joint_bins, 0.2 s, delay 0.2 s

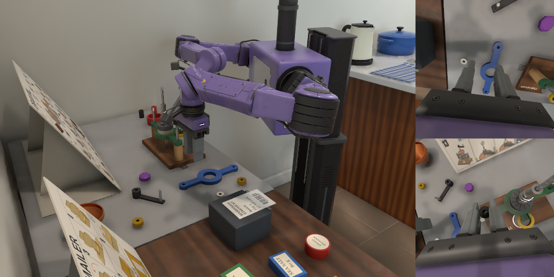R joints 98 11 95 113 -79 -117 -49, 439 79 184, 61 9 -79, 14 -99 0, 21. L joints 125 71 63 127 -43 -108 -69, 401 260 133, 1 0 -100, 40 -92 0, 39. Torso joints 646. Base. Camera 489 1142 613, -13 -89 -44, -99 16 -2

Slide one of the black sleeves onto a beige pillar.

127 129 127 129 126 129 128 0 128 128 128 128 128 128 128 105 128 128 128 128
